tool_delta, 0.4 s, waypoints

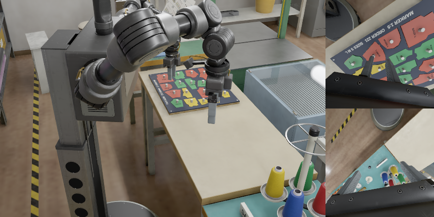R 144 599 940, 0 100 0, 23 0 97, 110. L 35 924 1777, 1 100 0, 45 0 89, 32. Base. Camera 1033, -1 54 84, 100 1 0

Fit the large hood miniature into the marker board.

R499500500500500500500 L415445498500500500500 B500500500
